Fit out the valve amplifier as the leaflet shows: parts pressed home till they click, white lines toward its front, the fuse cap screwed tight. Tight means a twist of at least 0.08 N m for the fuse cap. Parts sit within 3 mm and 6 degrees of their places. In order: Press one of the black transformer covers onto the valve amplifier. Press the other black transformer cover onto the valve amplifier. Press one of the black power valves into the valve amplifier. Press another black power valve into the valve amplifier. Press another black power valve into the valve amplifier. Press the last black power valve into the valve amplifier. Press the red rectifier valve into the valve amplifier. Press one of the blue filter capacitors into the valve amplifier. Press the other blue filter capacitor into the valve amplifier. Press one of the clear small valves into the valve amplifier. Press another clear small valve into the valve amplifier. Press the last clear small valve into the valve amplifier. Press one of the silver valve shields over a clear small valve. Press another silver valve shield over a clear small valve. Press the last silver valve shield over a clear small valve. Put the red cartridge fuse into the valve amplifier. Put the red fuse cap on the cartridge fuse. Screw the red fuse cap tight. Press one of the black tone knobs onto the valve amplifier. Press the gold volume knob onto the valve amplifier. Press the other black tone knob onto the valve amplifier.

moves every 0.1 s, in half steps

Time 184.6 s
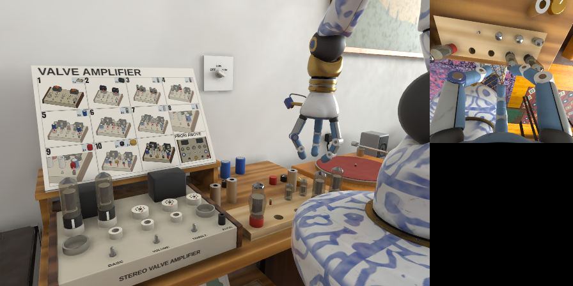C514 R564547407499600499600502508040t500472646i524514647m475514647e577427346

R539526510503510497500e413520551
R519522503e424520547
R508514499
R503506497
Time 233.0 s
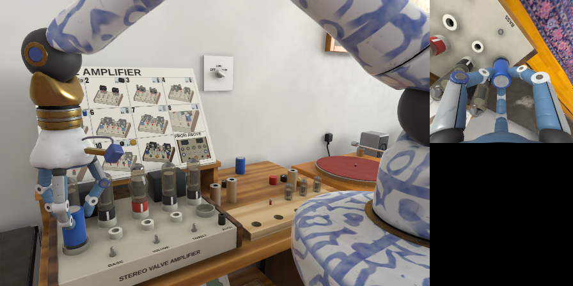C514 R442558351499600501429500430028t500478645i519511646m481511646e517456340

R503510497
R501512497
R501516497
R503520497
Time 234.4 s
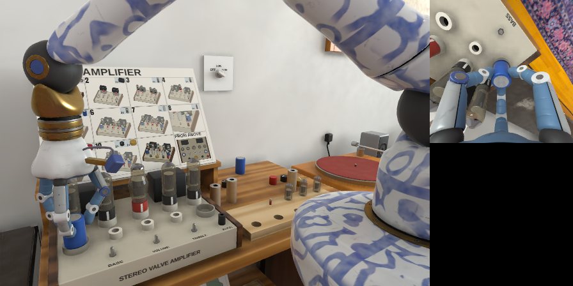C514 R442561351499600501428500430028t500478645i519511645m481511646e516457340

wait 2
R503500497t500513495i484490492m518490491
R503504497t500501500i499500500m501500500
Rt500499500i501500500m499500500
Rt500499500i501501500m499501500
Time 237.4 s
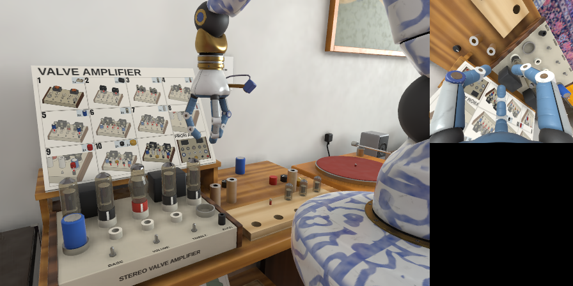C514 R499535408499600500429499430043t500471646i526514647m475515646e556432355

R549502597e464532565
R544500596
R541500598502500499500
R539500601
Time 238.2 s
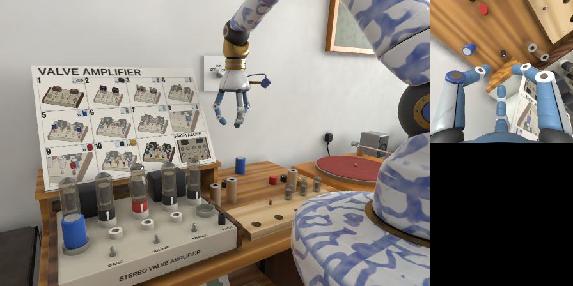C514 R516535454500600499429499430043t500471646i526514647m475515646e552444379

R536506598
R536516591
R532532582
R522550558
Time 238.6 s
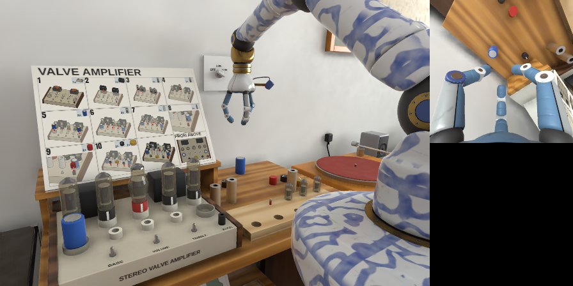C514 R523538475500600499429499430043t500471646i526514647m475515646e553458395

R513566531
R506580510
R502590499
R500584494e476576536
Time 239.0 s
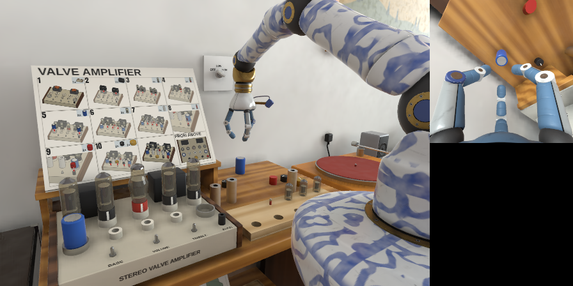C514 R525555480500600499429499430043t500471646i526514647m475515646e552467402

R501568493
R501546493
R504528494
R502514495
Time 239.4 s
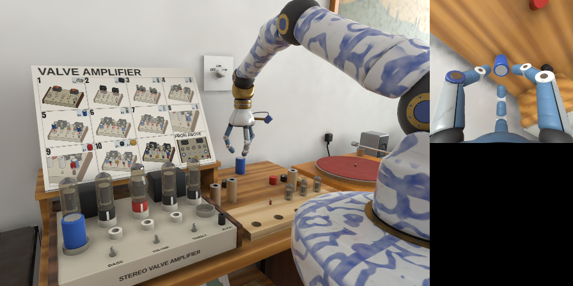C514 R525566480500600500429500430043t500471646i526514647m475515646e550471403

R502506495
R502502495
hold
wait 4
R500500496
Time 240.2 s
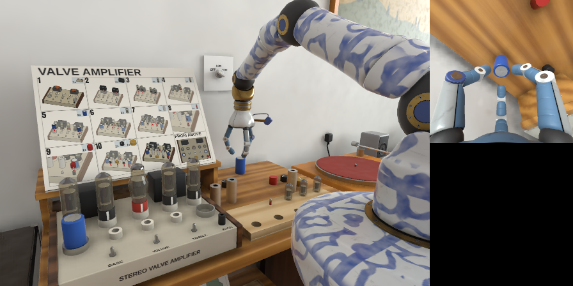C514 R525567480500600500429500430043t500471646i526514647m475515646e550471404

hold
hold
hold
R503508497
R503518497
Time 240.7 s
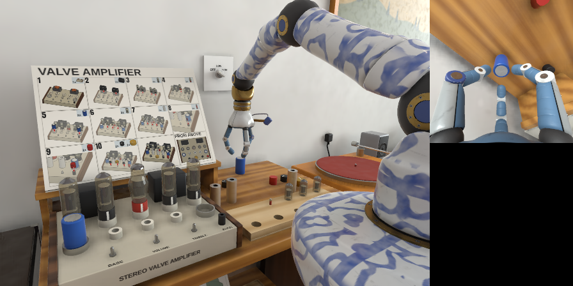C514 R524568480500600500429500430043t500471646i526514647m475515646e550472404

R502524495
R504526494
R502524495
R502520495t500502500i497499500m502499500
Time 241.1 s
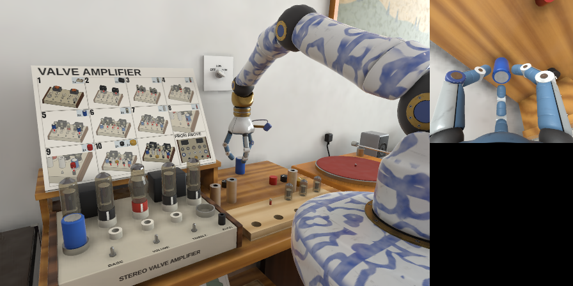C514 R524573480500600500429500430043t500471646i526514647m475515646e549474405

R502512495t500505500i496498500m504498500
R502506495i496498500
Rt500505500i496498500m504498500
R502502495t500505500i496498500m504498500
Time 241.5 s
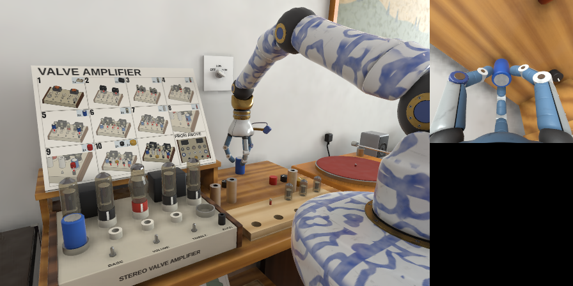C514 R524575480500600500429500430034t500475647i522513647m478513646e549475405

Rt500499500i499500500m504498500
Rt500499500m504498500
Rt500511496i487492494m511493495
Rt500521491i475485486m523487486
R505500496t500521490i475485485m523487485
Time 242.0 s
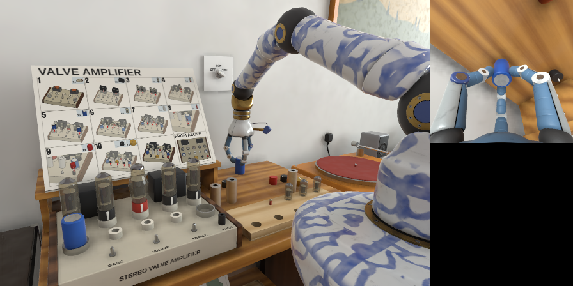C514 R524575480500600500429500430029t500477646i520512646m482511646e549475405

R505490496
R504476494
R502460488t500519491m522487487
R502448478
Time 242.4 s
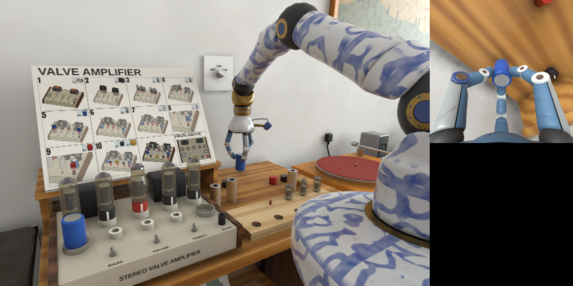C514 R524570480500600500429500430028t500478646i520512646m482511646e550472404

R501444454500496500500t500522489i473484483m525486484
R501448428500494500500t500524487i470482480m528484481
R498460408499490498500t500527485i467480477m531483478
R499472394499486498500
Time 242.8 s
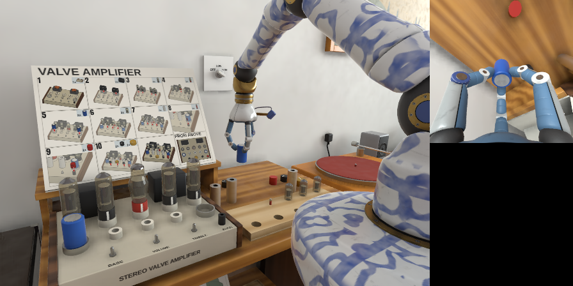C514 R524559466500600501432500427028t500478646i520512646m482511646e551456393

R500482390500486500500e491462456
R499486388498486501500t500526486
R496488387497484499500
R495486388497482499500
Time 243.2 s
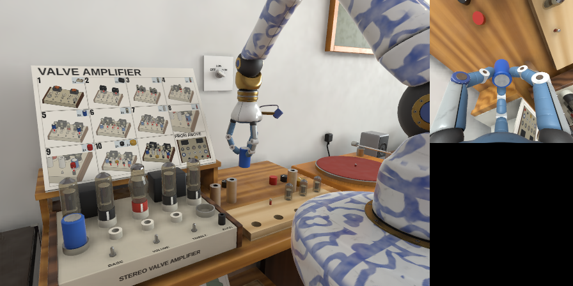C514 R524556445499600501440500420028t500478646i519512646m482511646e554442377

R493486388497484499500
R489486390499484498500
R480484389499484498500
R474482390497484499500
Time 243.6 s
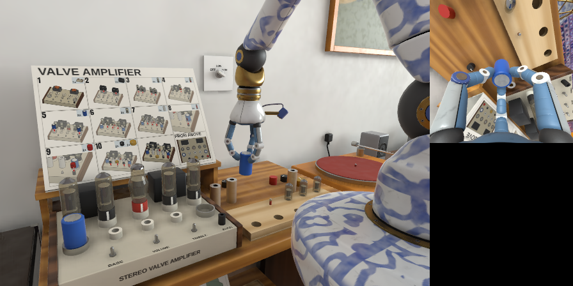C514 R521552418500600501451501413028t500478646i519512646m482511646e559434362

R465480395497484499500
R455480402498484501500
R439480410498484501500
R429480417497486499500
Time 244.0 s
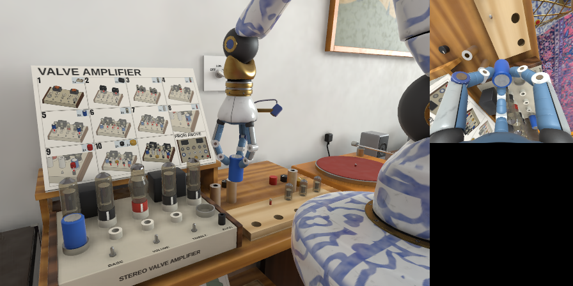C514 R512548397500600501462501407028t500478646i519512646m482511646e561430352

R426492425497488499500
R432506435498490501500
R450526453
R470538469e438526523
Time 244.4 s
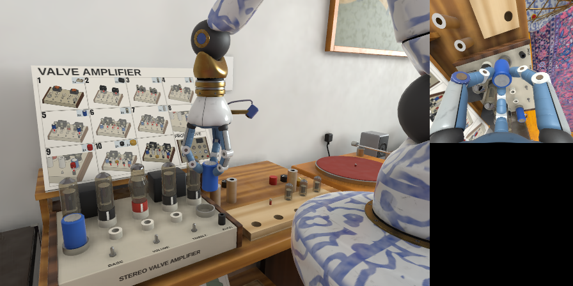C514 R498549384501600500469500405028t500478646i519512646m482511646e555432351

R487536484501498502500
R497526493
R503516497m531484479
R501510497
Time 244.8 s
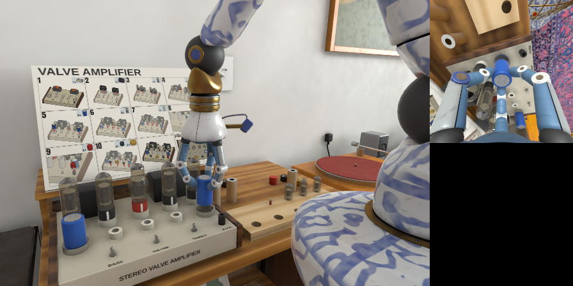C514 R496555382500600500470500405028t500478646i519512646m482511646e550434351

R501506497
hold
R503502497
hold
hold
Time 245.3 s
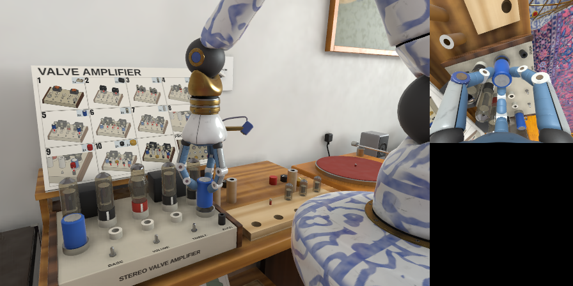C514 R496556382500600500469500405028t500478646i519512646m482511646e550434352

hold
R503504497499500498500
R503506497498500496500
R503510497
R503512497
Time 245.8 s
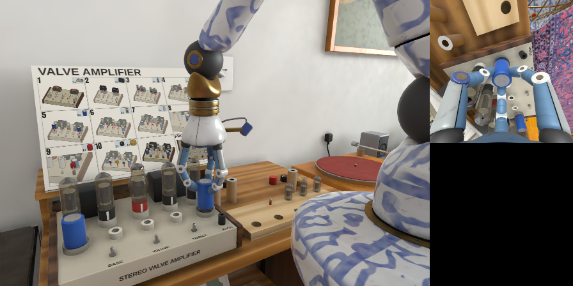C514 R496557382501600499470500405028t500478646i519512646m482511646e549434352

R501510497
R501510497
R501516497
R501520497
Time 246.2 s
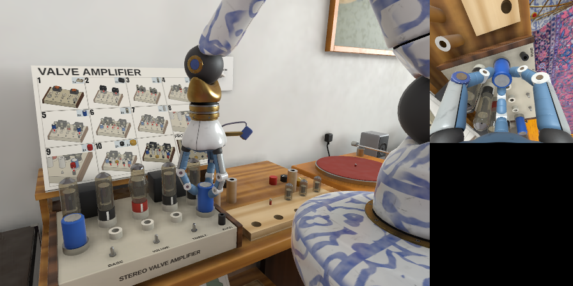C514 R496559382501600500469500405028t500478646i519512646m482511646e547435353

R501522497
R503524497
R503522497
R502518495m530482479
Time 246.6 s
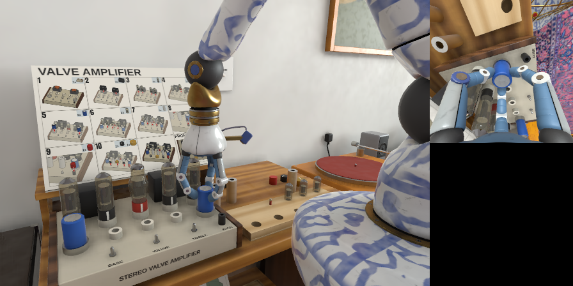C514 R496561382501600500469500405028t500479646i519513646m482511645e546436354

hold
hold
R503506497
R503496497
R503496497
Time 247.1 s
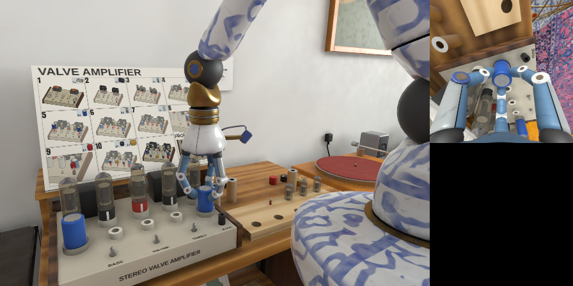C514 R496561382502600499470500405028t500478646i519512646m482511646e546436354

R503496497
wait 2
R501500497t500514494i482489491m517490491
R501504497t500500499i499500500m501500500
Rt500499500i501500500m499500500
Rt500499500i501501500m499501500
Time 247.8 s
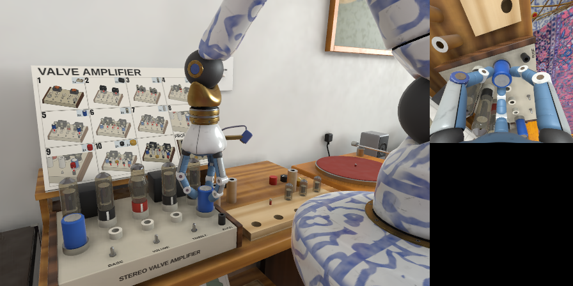C514 R496561382501600499470500405031t500477646i520513647m481511646e546436354

Rt500499500i501501500m499501500
Rt500498500i502501500m498501500
R500504496t500496500i503501500m497501500
Rt500497500
R503498497m497501500
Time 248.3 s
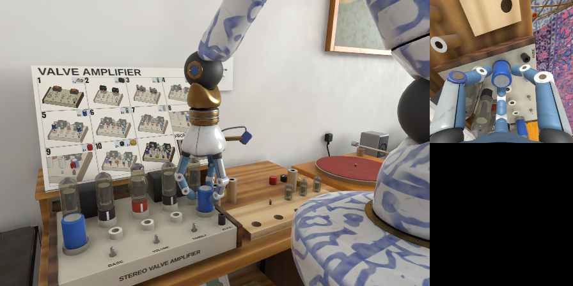C514 R496561382501600499470500405038t500473646i524515647m478513646e546436354

R503486497t500499500m498501500
R501472497t500502501i498498500m502499501
R501454497t500504501i496497500
R504444498t500504500i496497500m504498500
